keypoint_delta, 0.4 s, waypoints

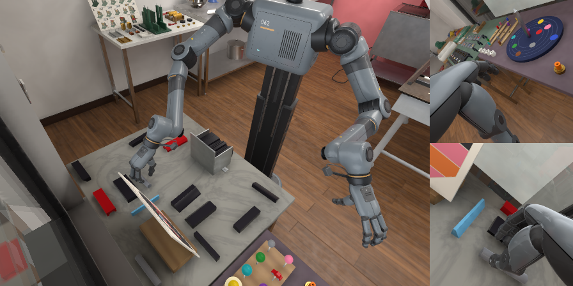R -231 791 616, 1 100 -1, -70 0 -71, 27, tips 17 25 124, 25 68 125, 6 68 125, -13 40 67. L 463 678 379, 4 100 -3, -31 4 95, 96, tips 17 29 114, 31 -121 114, 6 -123 115, -20 -122 111. Base. Camera 854, 4 69 72, 100 -6 0

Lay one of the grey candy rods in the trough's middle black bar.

R502526500493499499500499505t500500500i500500500m500500500r500500500 L500500500t500500501i500500500m500500500r500500500
